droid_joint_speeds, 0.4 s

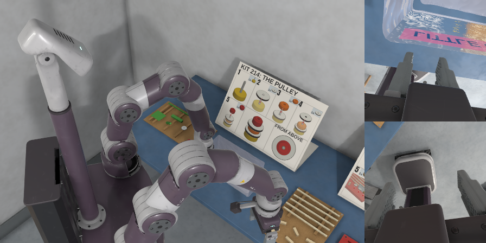R joints -3 21 0 112 0 46 3, 427 -169 233, 0 0 -100, 0 -100 0, 94. L joints 6 13 44 107 2 17 28, 358 216 76, 0 -1 -100, 57 -82 1, 37. Torso joints 712. Base. Camera 60 -737 1319, 16 69 -70, 97 -23 0

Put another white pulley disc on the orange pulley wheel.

[0.00, 0.00, 0.00, 0.00, 0.00, 0.00, 0.00, 0.00, 0.75, -0.01, 0.00, 0.04, -0.02, -0.03, -0.73, 0.61, 0.000, 0.000, 0.000, 0.000]
